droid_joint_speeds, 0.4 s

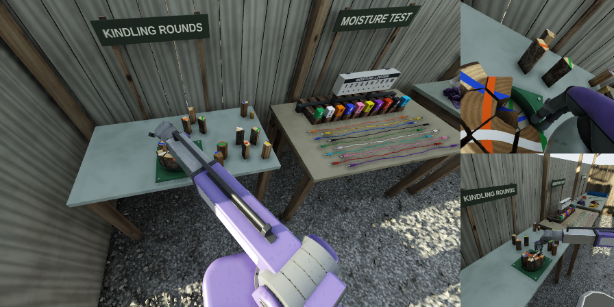R joints -27 86 182 -26 -68 59, 726 276 139, -9 5 -99, 90 -43 -10, 50, tips 14 16 121, 24 81 123, 7 81 123, -9 31 78, -18 32 70. Torso joints 699. Base. Head -12 50. Camera 32 156 874, 63 -14 -77, -21 -98 0

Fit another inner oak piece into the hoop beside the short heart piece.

[-0.01, 0.00, -0.003, 0.00, 0.00, 0.00, 0.44, 0.000, 0.000, 0.000, 0.000, 0.000, 0.000, 0.000, 0.000, 0.000, 0.000, 0.000, 0.000, 0.000, 0.000, 0.000, 0.000, 0.000, 0.000, 0.000, 0.00, 0.00]
